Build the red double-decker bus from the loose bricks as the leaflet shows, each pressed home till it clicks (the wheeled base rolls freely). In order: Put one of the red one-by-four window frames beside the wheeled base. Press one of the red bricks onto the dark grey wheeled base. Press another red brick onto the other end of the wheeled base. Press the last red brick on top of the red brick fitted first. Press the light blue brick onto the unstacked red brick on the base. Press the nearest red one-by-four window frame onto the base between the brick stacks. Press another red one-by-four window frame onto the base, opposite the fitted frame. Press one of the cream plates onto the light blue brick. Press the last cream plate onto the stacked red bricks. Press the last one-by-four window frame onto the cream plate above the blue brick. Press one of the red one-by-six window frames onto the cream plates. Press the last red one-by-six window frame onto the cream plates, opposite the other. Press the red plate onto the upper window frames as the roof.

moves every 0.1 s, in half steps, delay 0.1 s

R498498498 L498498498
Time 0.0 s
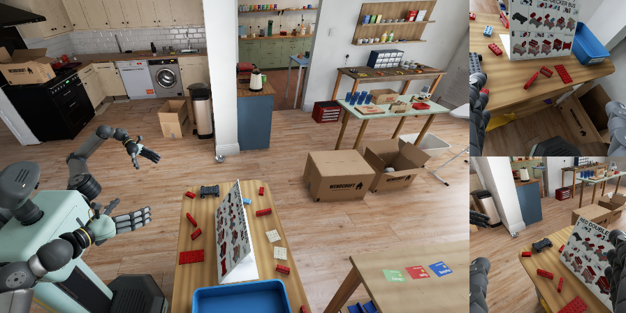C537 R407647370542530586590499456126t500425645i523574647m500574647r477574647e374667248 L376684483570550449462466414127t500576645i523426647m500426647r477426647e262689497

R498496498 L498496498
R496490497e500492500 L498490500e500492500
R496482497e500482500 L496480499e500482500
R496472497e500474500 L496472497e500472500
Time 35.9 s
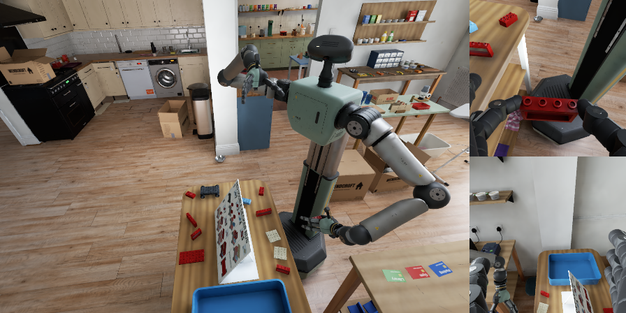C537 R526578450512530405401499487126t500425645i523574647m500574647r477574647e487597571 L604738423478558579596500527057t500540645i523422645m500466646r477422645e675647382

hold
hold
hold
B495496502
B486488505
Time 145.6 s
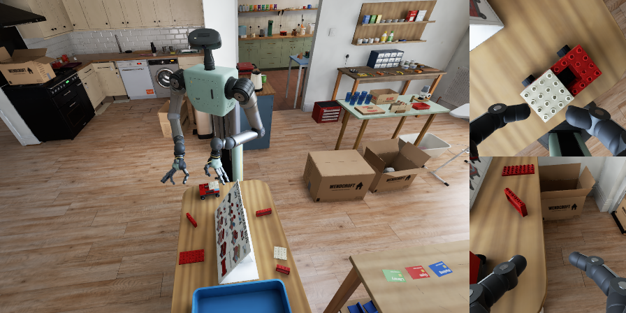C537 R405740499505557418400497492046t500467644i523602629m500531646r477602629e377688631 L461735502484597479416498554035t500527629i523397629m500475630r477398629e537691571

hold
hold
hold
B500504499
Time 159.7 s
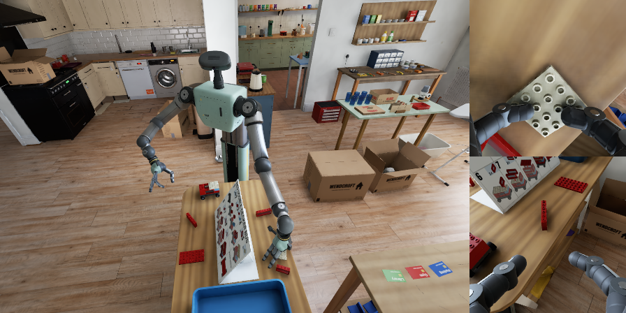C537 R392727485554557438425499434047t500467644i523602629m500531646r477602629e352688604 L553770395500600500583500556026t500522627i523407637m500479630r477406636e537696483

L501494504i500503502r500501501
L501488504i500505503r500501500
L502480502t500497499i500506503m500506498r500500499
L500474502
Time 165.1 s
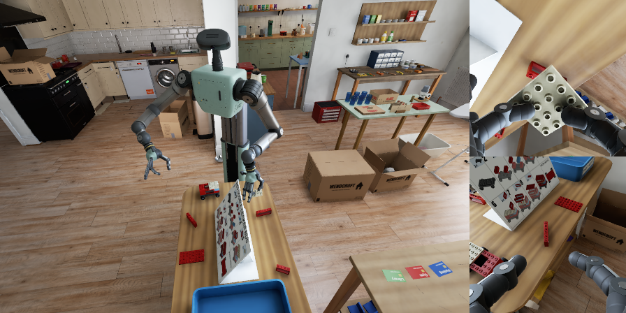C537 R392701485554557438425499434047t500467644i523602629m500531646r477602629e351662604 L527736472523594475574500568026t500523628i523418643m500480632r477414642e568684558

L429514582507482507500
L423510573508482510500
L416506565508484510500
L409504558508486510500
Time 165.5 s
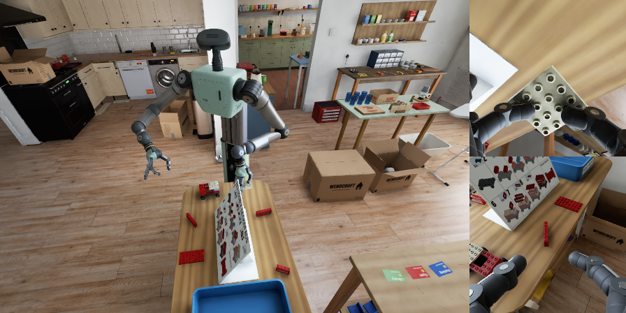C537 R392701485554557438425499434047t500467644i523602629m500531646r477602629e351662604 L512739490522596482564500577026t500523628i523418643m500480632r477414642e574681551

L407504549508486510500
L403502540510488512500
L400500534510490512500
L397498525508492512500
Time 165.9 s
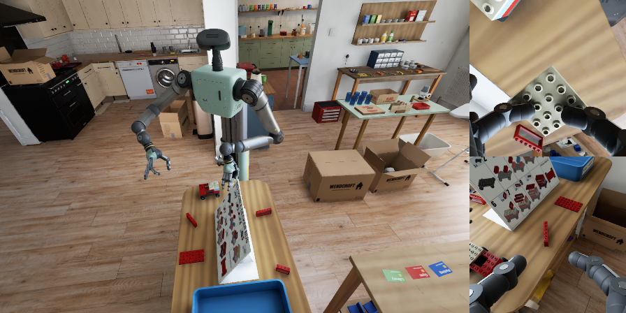C537 R392701485554557438425499434047t500467644i523602629m500531646r477602629e351662604 L492740501517598490556499583026t500523628i523418643m500480632r477414642e563688546

L395498516508494512500
L395498508508498514500
L396500500508500514500
L396506488508502512500
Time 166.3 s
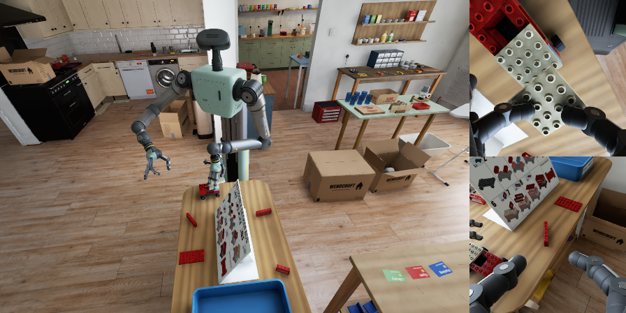C537 R392701485554557438425499434047t500467644i523602629m500531646r477602629e351662604 L468740505509600496552499585026t500523628i523418643m500480632r477414642e544695544

L402514479506504509500
L427522480504504509500
L456530485
L485526493499502504500
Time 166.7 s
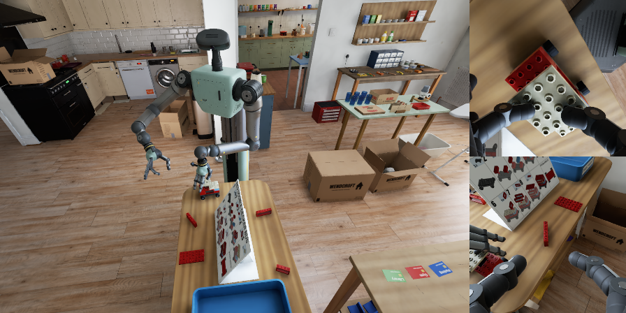C537 R392701485554557438425499434047t500467644i523602629m500531646r477602629e351662604 L447743502502600501554498584026t500523628i523418643m500480632r477414642e525698543

L500518498
L504508501
hold
hold
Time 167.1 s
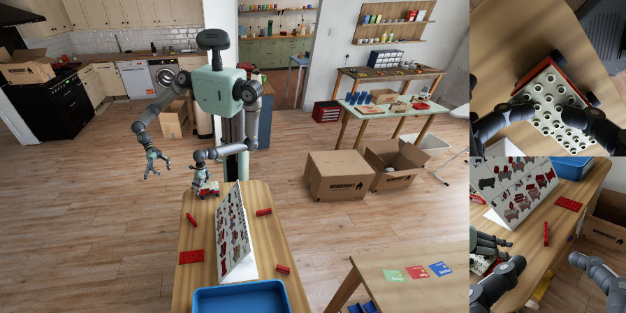C537 R392701485554557438425499434047t500467644i523602629m500531646r477602629e351662604 L445747501501600501555499583026t500523628i523418643m500480632r477414642e524698543

hold
hold
L504498499
L506500499
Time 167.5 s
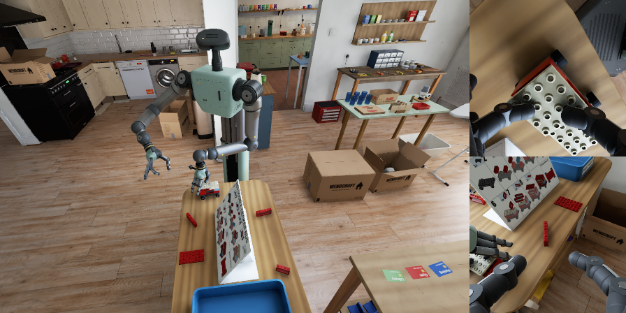C537 R392701485554557438425499434047t500467644i523602629m500531646r477602629e351662604 L445748501501600501555499583026t500523628i523418643m500480632r477414642e524698543

hold
hold
hold
L500498500494502497500
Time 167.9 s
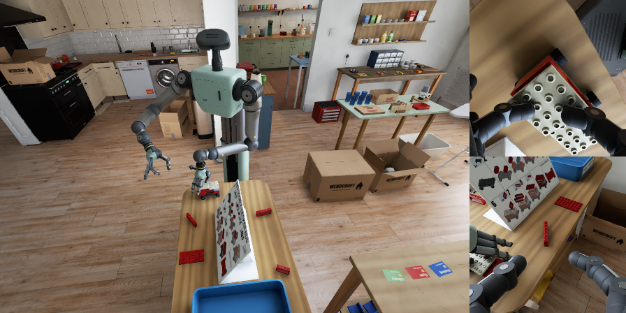C537 R392701485554557438425499434047t500467644i523602629m500531646r477602629e351662604 L445748501501600501555499583026t500523628i523418643m500480632r477414642e524698543

L498500500491502496500
L500506500492502498500
L502508500
L504506501500500500500
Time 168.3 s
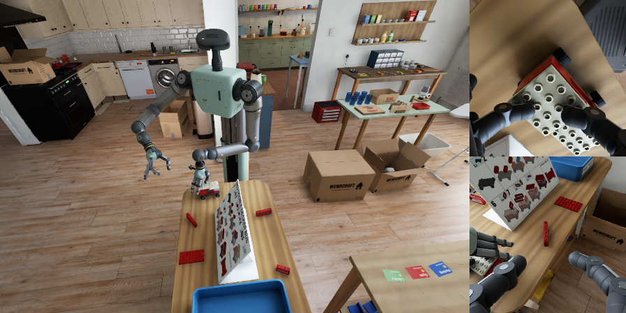C537 R392701485554557438425499434047t500467644i523602629m500531646r477602629e351662604 L445749500503600496556502583026t500523628i523418643m500480632r477414642e526697539

L504504501
L504504501
hold
L504502501
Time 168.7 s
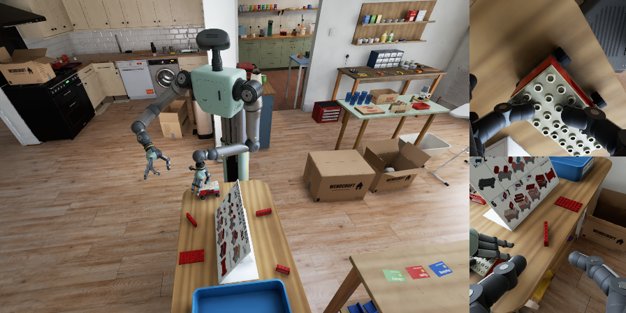C537 R392701485554557438425499434047t500467644i523602629m500531646r477602629e351662604 L445750500503600496556502583026t500523628i523418643m500480632r477414642e526697539

L504504501
L504504501
hold
hold
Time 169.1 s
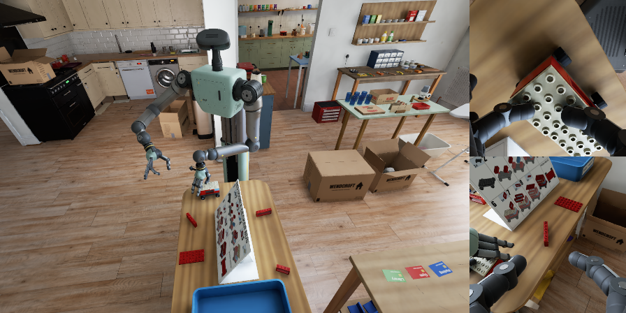C537 R392701485554557438425499434047t500467644i523602629m500531646r477602629e351662604 L445750500503600496556502583026t500522628i523418643m500479632r477414642e526697539

hold
L504508501
L504512501
L506516501500500498500
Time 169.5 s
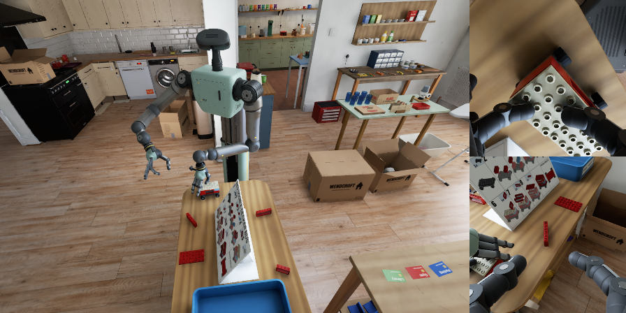C537 R392701485554557438425499434047t500467644i523602629m500531646r477602629e351662604 L445750500502600496556502583026t500522628i523418643m500479631r477414642e526697539

L506520501
L508524502
L508528502t500498501m500507498
L512536502
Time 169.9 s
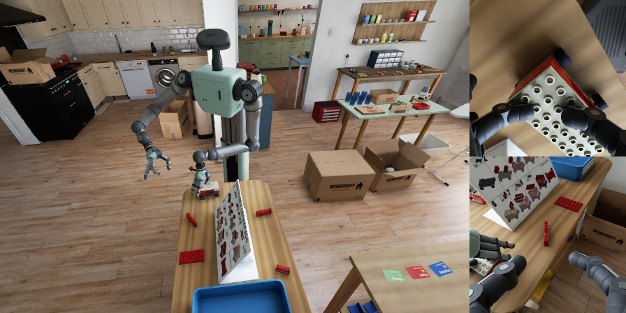C537 R392701485554557438425499434047t500467644i523602629m500531646r477602629e351662604 L445751500502600496556502583026t500522627i523418643m500479630r477414642e526697539

L513546505
L513546505
hold
L510534502
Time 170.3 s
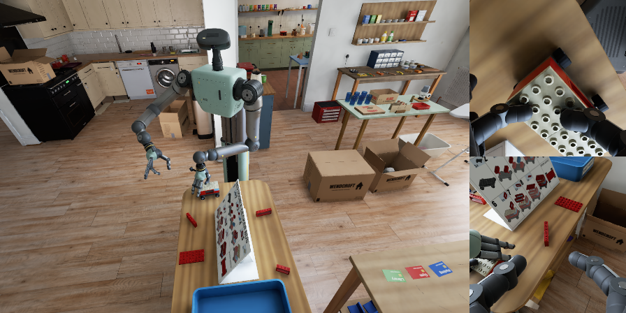C537 R392701485554557438425499434047t500467644i523602629m500531646r477602629e352662604 L445752501502600496556502583026t500521623i523418643m500477629r477414642e525697540

L508526502
L508518502
L508512502
L506504503
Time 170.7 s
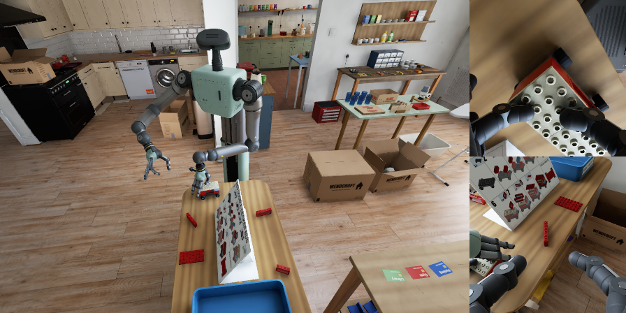C537 R392701485554557438425499434047t500467644i523602629m500531646r477602629e351662604 L445752500503600497556501583024t500521625i523418643m500479629r477414642e525697539

L504498503
hold
L504500503
hold
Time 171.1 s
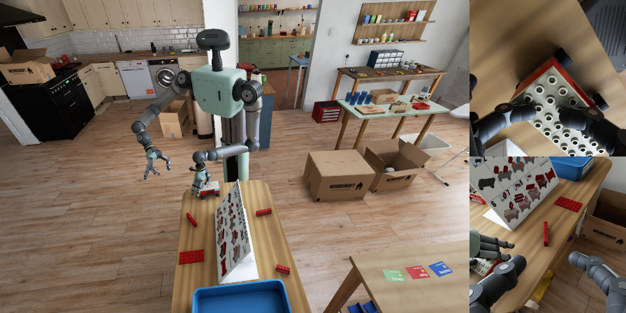C537 R392701485554557438425499434047t500467644i523602629m500531646r477602629e351662604 L445751500503600496556501583022t500520627i523418643m500481630r477414642e525697539

hold
hold
hold
Lt500499501i500499500m500505498r500495497
L504500503t500501501i500494497m500502499
